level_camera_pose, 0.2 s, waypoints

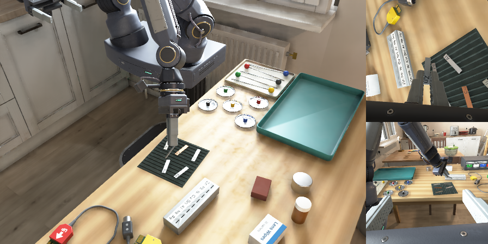R -388 392 1023, 82 17 -55, -55 -4 -83, 110. L -39 593 633, 0 78 -62, -34 58 74, 9. Camera 689, -1 64 77, 100 2 0
R403598506582517445445496417110 L490648408500578438466558574009

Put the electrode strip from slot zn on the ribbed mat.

L484652415487576436440546566007
